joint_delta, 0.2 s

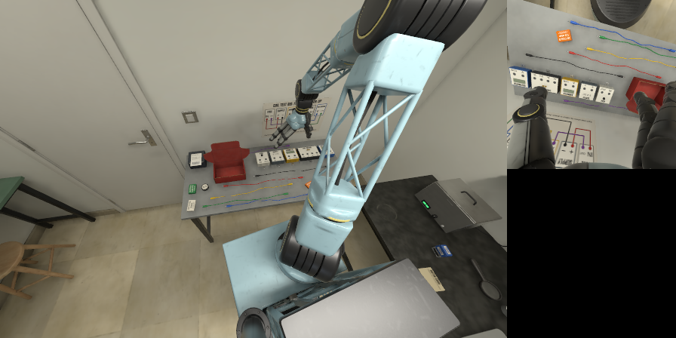R joints 43 24 19 114 -11 44 -106, 580 -261 379, 0 0 -100, 0 100 0, 152, tips 0 -93 176, 30 123 158, 0 90 178, -30 123 158. Torso joints 683. Camera 10 178 1025, 56 -20 -80, -34 -94 0

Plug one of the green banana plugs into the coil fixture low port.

R490498488499508500543500t500503500i500501499m500497500r500501499
